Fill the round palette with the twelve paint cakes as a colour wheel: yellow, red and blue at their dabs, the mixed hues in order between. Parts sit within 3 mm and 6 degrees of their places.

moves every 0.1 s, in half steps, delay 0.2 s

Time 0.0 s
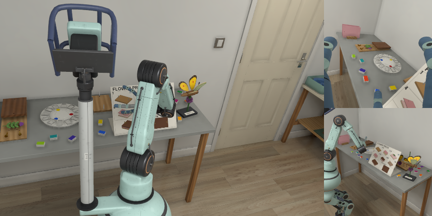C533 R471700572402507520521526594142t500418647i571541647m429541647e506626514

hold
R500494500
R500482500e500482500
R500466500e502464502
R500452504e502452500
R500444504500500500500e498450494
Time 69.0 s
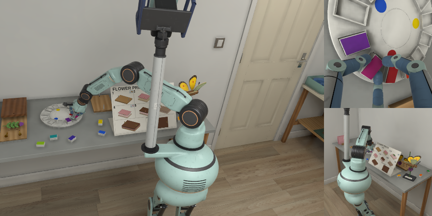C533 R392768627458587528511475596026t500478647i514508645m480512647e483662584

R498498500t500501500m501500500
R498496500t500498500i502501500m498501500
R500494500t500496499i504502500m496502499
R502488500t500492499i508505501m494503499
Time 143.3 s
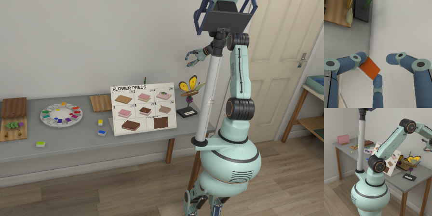C533 R573699728438572531506465594043t500469646i521512645m472516646e620620629

B494531500
B494533501
B494534501
B494534500
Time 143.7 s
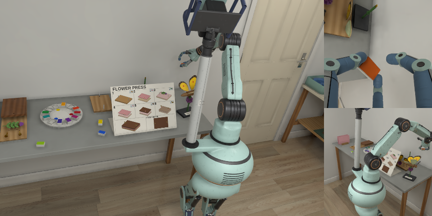C533 R561699723438572531506465594043t500469646i521512645m472516646e607620624

B494535500
B493536501
B493537501
B493538501
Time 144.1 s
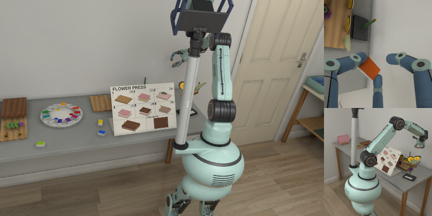C533 R546699718437572530505465594043t500469646i521512645m472516646e592620619

B493537500
B493538500
B493540500
B493539501
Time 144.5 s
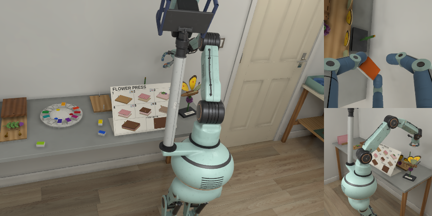C533 R528699711437572530505465594043t500469646i521512645m472516646e573620612

B492540501
B492540501
B493541501
B493541501
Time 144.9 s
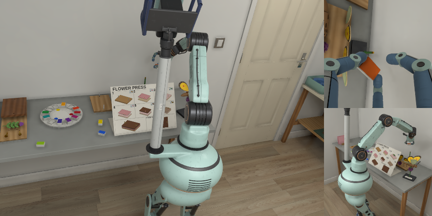C533 R513699706437572530505465594043t500469646i521512645m472516646e560620607

B492542500
B492541500
B493541501
B493541501
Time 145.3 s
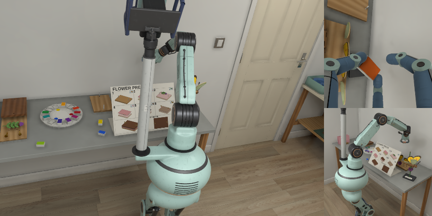C533 R493699699437572530505465594043t500469646i521512645m472516646e539620600

B492541501
B492540500
B492541500
B493541501
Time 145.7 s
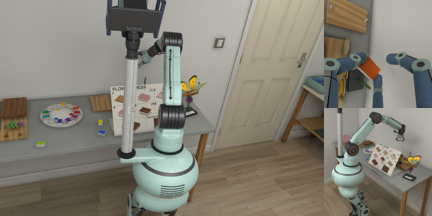C533 R478699694437572530505465594043t500469646i521512645m472516646e526620595

B493540501
B493539501
B493539500
B493539500
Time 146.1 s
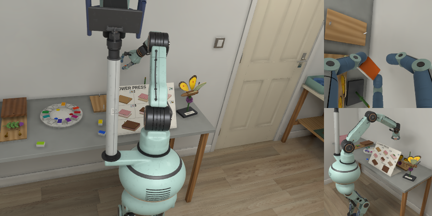C533 R461699687437572530505465594043t500469646i521512645m472516646e508620589

B492538501
B492538501
B493537501
B494537500
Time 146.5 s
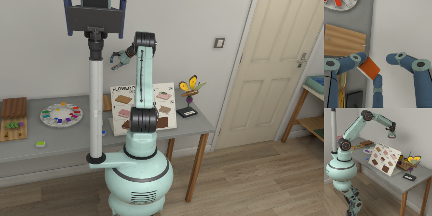C533 R444699681437572530504465594043t500469646i521512645m472516646e492620583

B494536500
B493535501
B493534501
B494534501
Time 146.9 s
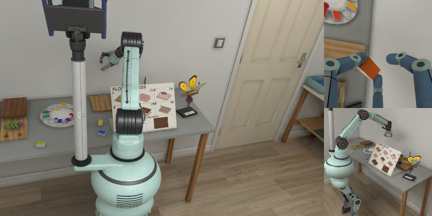C533 R429699675437572530504465594043t500469646i521512645m472516646e477620577

B494533500
B494532500
B495530500
B495530501
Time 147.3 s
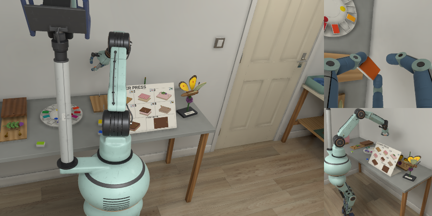C533 R413699669437572530504465594043t500469646i521512645m472516646e460620570

B495528501
B495527500
B495525500
B495525500
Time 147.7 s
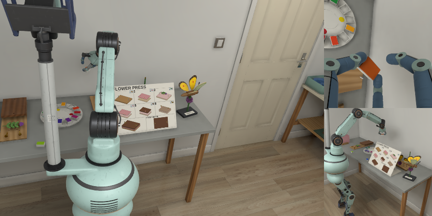C533 R402699665437572529504465594043t500469646i521512645m472516646e450620567

B495524501
B496522501
B496521500
B497519500
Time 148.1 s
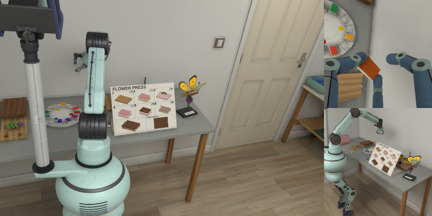C533 R390699660437572529504465594043t500469646i521512645m472516646e438620562

B497517500
B497516500
B497515500
B497514501
